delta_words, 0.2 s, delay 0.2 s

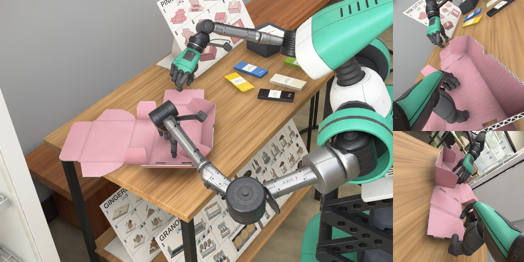R -107 1006 1516, -29 95 -6, -40 -18 -90, 26, tips 18 18 106, 17 75 107, 6 44 74, -9 40 66, -21 39 60. L -128 1024 1238, -2 100 0, 1 0 -100, 64, tips 14 -6 124, 21 -86 125, 4 -85 125, -12 -86 121, -28 -88 109. Base. Camera 1040, -4 62 79, 100 6 0

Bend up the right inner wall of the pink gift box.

R left 3 down 36 away 1 tipaway 0 close 1t498501500i500500500m500500500r500500500l500500500 L left 1 down 23 near 3 tipright 1 close 3t501496500i500501500m500500501r500500500l500500500 B500500500
